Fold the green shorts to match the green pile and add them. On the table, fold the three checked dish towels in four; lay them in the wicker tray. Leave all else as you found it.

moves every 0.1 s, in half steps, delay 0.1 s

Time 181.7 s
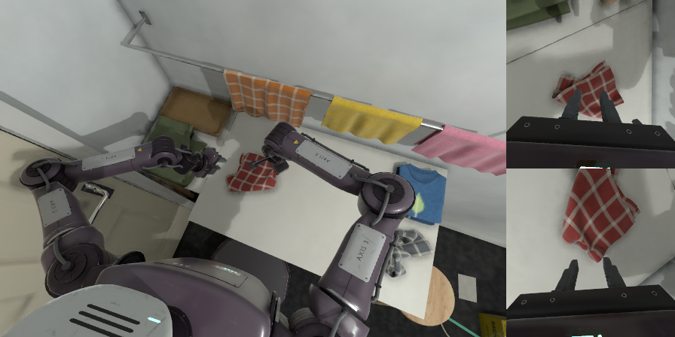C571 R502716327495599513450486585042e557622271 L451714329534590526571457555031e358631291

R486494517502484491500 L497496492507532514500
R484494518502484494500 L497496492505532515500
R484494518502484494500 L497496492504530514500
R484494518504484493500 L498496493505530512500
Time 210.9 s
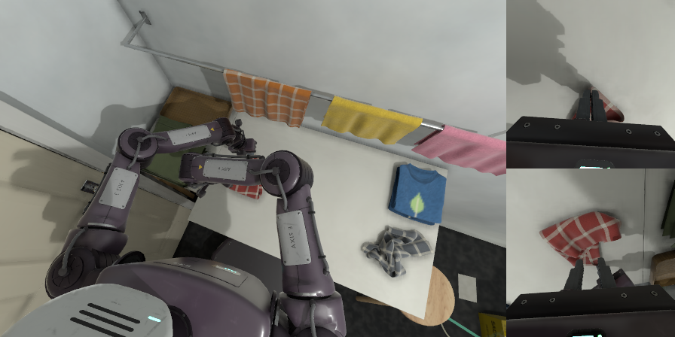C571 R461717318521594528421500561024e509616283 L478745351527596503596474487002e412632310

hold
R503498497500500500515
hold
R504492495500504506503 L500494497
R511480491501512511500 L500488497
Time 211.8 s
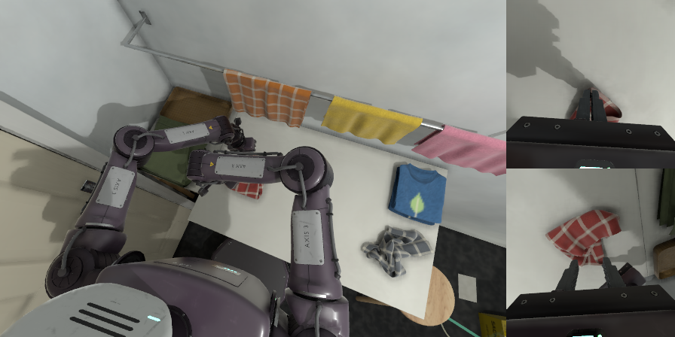C571 R466711316514595527428491569041e521613283 L478741351527596503596474487002e411629310

R533492478502520523500 L500466497501488493500
R538498478502522523500e581502480 L501462496502482491500
R544498477502524523500 L501460493504480490500
R548498475502524523500 L502456491504480490500
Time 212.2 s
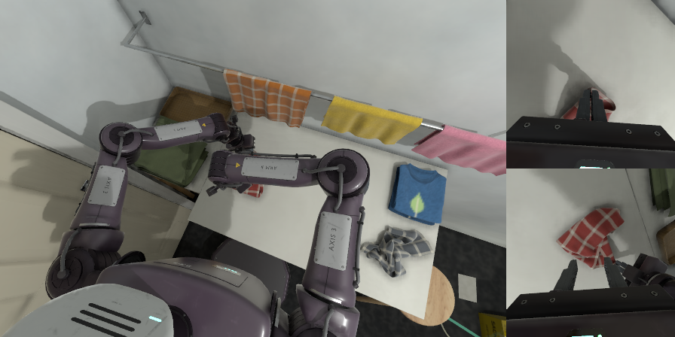C571 R473708311502596527442479579045e538612279 L479734351531595507595469496002e404626311

R548498475502522523500 L501452490504480490500
R551498475502522523500 L502452489504480490500
R552498477500524524503 L501450487504480490500
R552498477500524524500 L501448487503480487500
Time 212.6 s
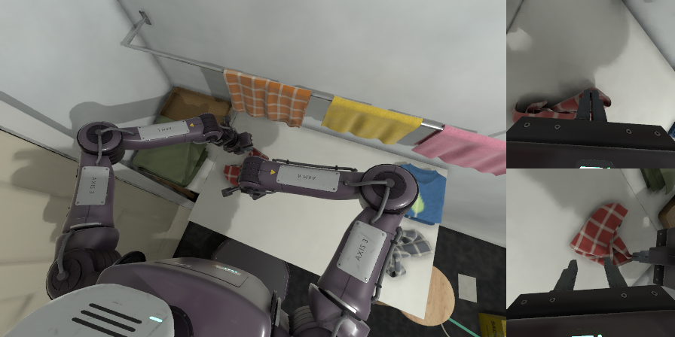C571 R484708307490595529462470587045e558615270 L479724349537592515592461509002e394623310

R552496479503522524500 L501446487503480487500e467484492
R550498480503522524500 L499446486504480490500e474480493
R548498478502524523500 L501444487504480490500
R544498480502522523500 L501446487504480490500
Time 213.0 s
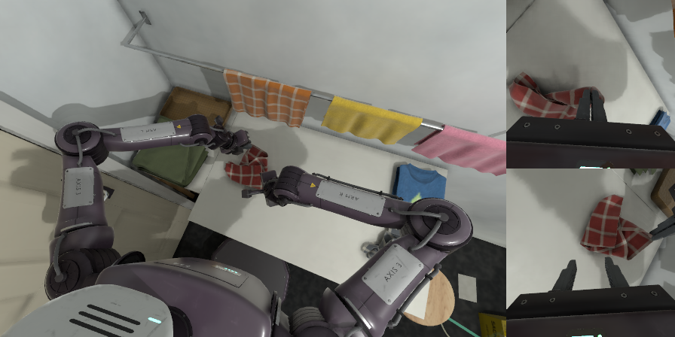C571 R496707302478592533485463592048e576618253 L479712346542588524585453522002e385618308

R539496483502522523500 L499444489504480490500
R534498485502524523500 L501446487502480489500
R529498488503524524500 L501446490502478489500
R523498488503522524500 L502446491504478490500
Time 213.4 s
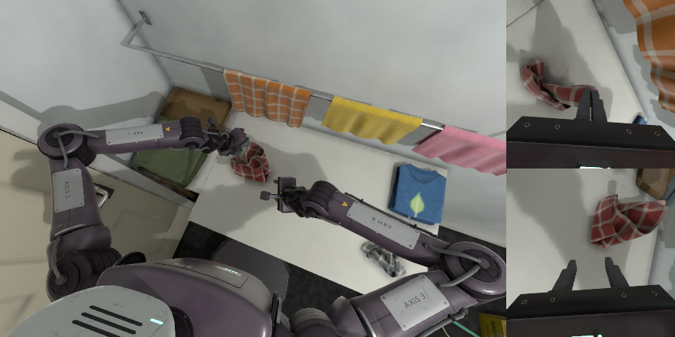C571 R505707299469587539508462592048e586621234 L479700344545583533577446534002e379616306

R520498489502522523500 L504446490505480488500e491482495
R519498490502524523500 L504446490504480490500
R516500490502524525500 L505444491504480490500
R516504490502522525500 L508444488504480490500
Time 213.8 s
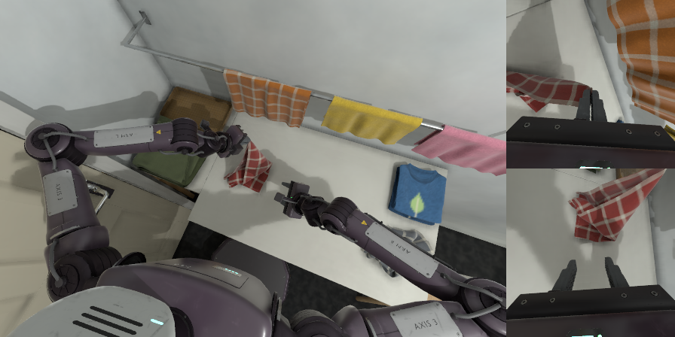C571 R510707297462580546531464588048e590623218 L480688342545578542566439544002e376612305

R516506490502522523500 L508444488504480490500
R517506493502524523500 L508444488504480490500
R515506495503524524500 L509442487504480490500
R514508493503524524500 L512442486505480488500
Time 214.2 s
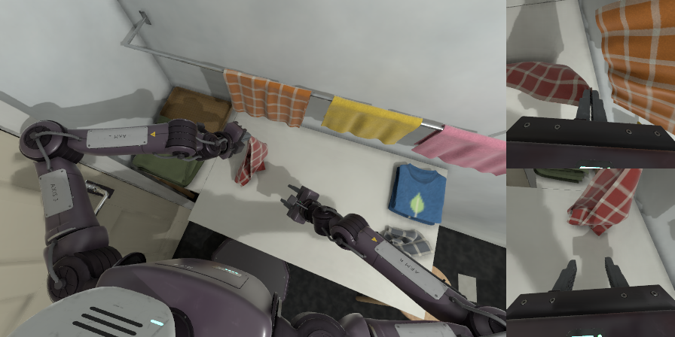C571 R514708295457572554552471580048e591624207 L482676340544574551553432551002e377609305

R512508492502522523500 L511442488505478488500e529470507
R512508495502522523500 L512442486504478490500
R511510494502524523500 L513440488504480490500
R510512495503524521500 L512440486502480489500
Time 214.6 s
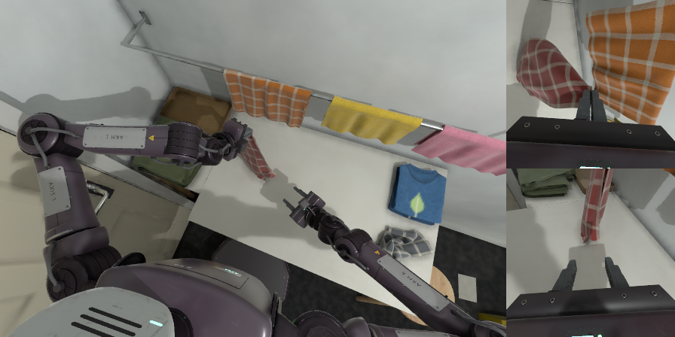C571 R517710294455563563570481569048e590625202 L485663337541568561538427556002e383603306

R508512497503524524500 L512438486502480489500e547452498
R504512498503522524500 L513438485504480490500e552430489
R501510498501520520500 L512446486505482491500e547428483
R500508497501516514500 L508460488504486493500e534438479
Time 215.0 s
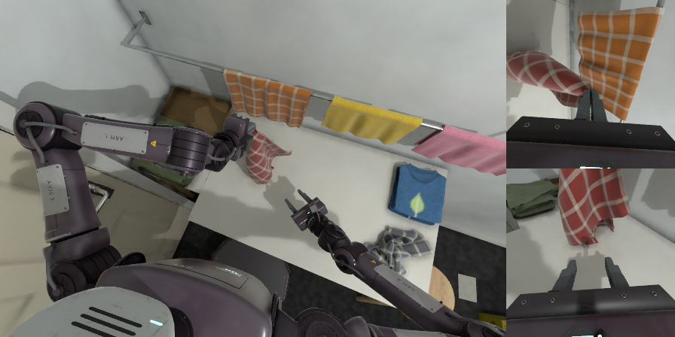C571 R519713294457554572584494555048e590627202 L488650335537563568523423559002e393592305

R498504499502510510500 L502474494501490496500e522460484
Le508484494
hold
hold
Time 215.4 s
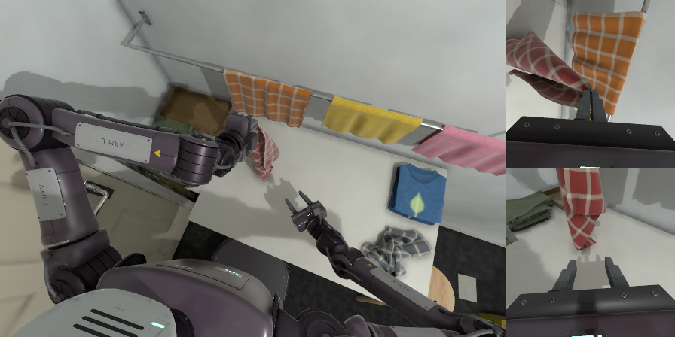C571 R520714293458550576588500548048e590629203 L490644333534561571516421560002e398582302

hold
hold
L498498496
hold
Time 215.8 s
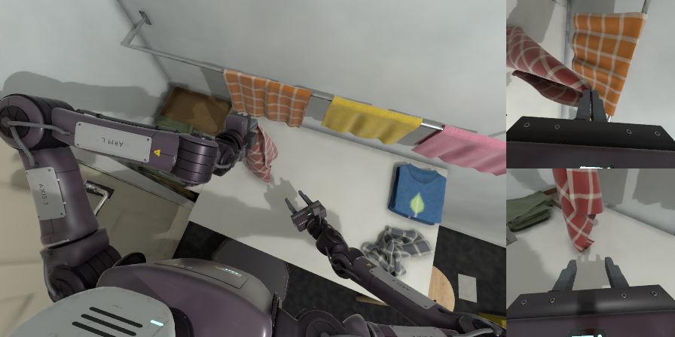C571 R520714294459550576588500548048e590629203 L490644333534561571516421560002e398582302

hold
hold
R497494500e502492510 L497494497
R498484499e501484508 L497484497e499488502
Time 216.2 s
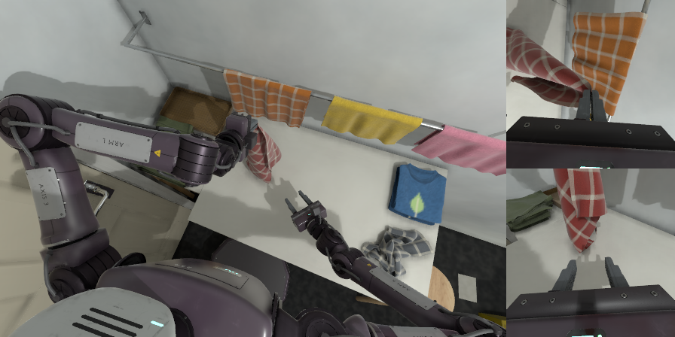C571 R520714294459550576588500548048e590629203 L490644333534561571516421560002e398582302

R498470499e500472503 L497470497e499474502
R497458497e500462500 L497458497e499464502
R497446497e500456494 L497448497e498458499
R497452497e500458497 L497450497e498460499
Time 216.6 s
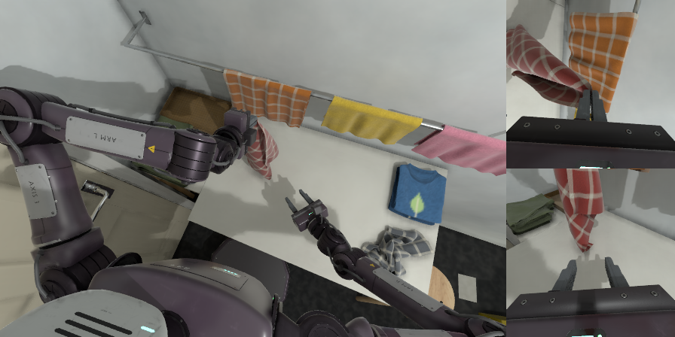C571 R520708294459550576588500548048e590623203 L490638333534561571516421560002e398577302

R498460499e499464502 L497458497e499464502
R497462500e499464504 L497462500e500464503
R497460500e500460506 L497460500e500462503
R496458499e500460506 L497460497e500462503
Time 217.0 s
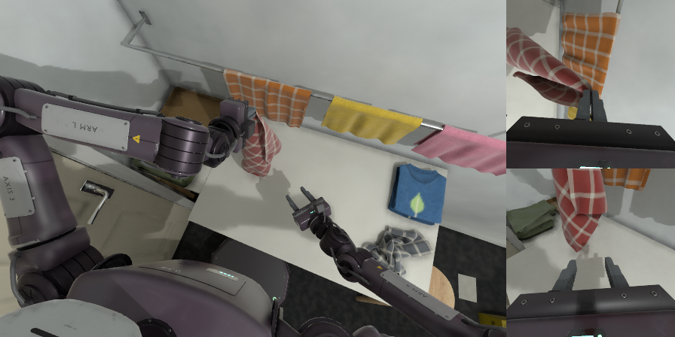C571 R520698294459550576588500548048e590613202 L490628333534561571516421560002e397568302

R497456497e500460503 L497458497e500460500
R497460497e500462500 L497458497e500462500
R498466499e500466506 L497464497e500466503
R497478497e499472513 L497478497e502474504
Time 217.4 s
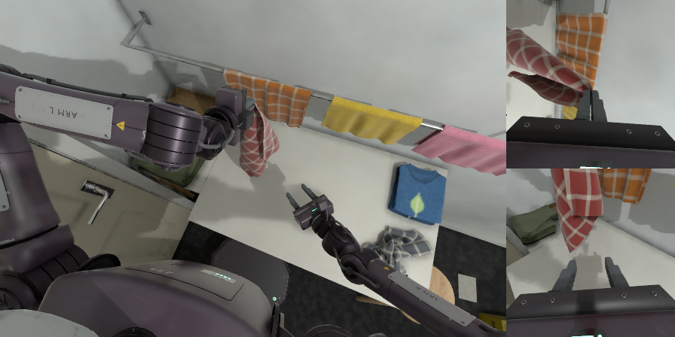C571 R520689294459550576588500548048e590604202 L490619333534561571516421560002e397558301

Le502488504
hold
R498500499
hold
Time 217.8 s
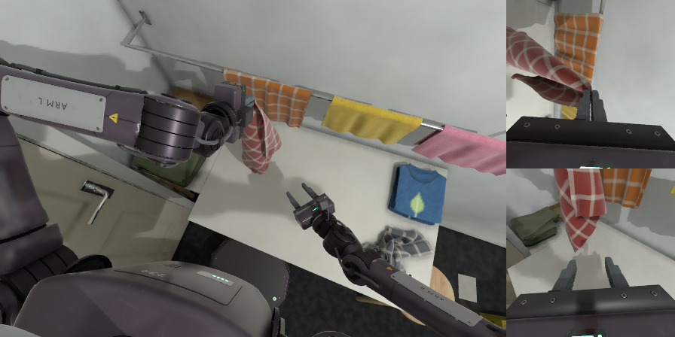C571 R519687294459550576588500548048e590601204 L490617333534561571516422560002e398555302

hold
hold
hold
hold
